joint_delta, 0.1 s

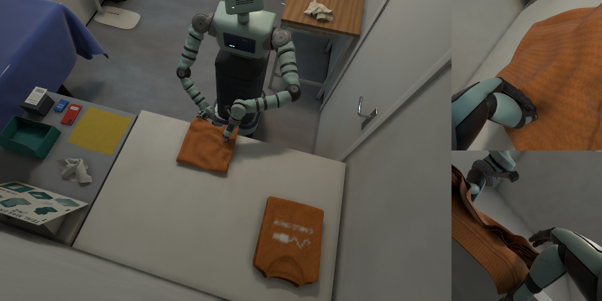R joints 53 25 -80 67 -51 -120 171, 579 -91 -10, 99 0 16, -16 0 99, 81, tips 13 -17 100, 18 95 101, 4 95 102. L joints 83 47 -67 90 71 -76 78, 640 96 20, 0 0 -100, -98 20 -1, 0, tips 13 -34 104, 17 -44 105, 4 -45 104. Torso joints 153. Base. Camera 1285 292 1315, -40 -13 -91, -32 95 1

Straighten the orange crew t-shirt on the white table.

R500501500501500501499500t500510505i500490505m500489503 L499499500499499501499500t500500500i500499501m500498501
